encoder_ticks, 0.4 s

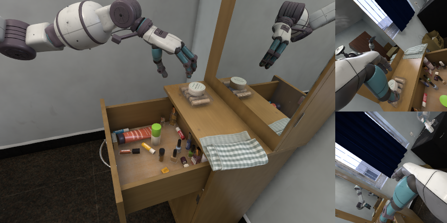R joints 62 41 -25 112 -108 39 -102, 770 -79 581, 8 99 -11, 99 -9 -8, 119, tips 21 -14 152, 30 130 154, 6 130 155. L joints 31 45 21 92 44 -55 -17, 715 714 311, 31 22 -92, -95 0 -32, 76, tips 22 -10 153, 30 -106 155, 6 -106 155. Torso joints 452. Camera 920 136 630, -28 72 -63, 90 42 8
2753,2513,1758,3319,816,2495,889,119,21,-14,152,30,130,154,6,130,155,2405,2558,2290,3099,2547,1425,1857,76,22,-10,153,30,-106,155,6,-106,155,452

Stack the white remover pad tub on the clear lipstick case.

2753,2513,1758,3320,815,2496,891,119,21,-14,152,30,130,154,6,130,155,2355,2426,2368,3266,2318,1407,2058,76,22,-10,153,30,-106,155,6,-106,155,451
